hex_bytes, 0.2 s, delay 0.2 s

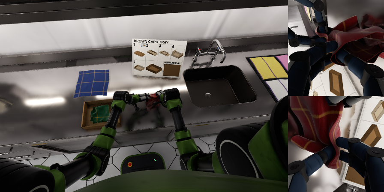R 106 820 457, -28 67 69, -29 -74 60, 0, tips 0 -7 144, 12 8 146, -12 7 145. L 28 820 439, 85 41 34, -44 90 3, 0, tips 0 7 146, 12 -6 148, -12 -8 148. Base. Camera 928, 0 88 48, 100 0 0

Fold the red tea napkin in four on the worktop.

86373B7C57C880681CFFF8008008008008008008008008008D18517E37BF80D8D4FFF800800800800800800800800800800800800
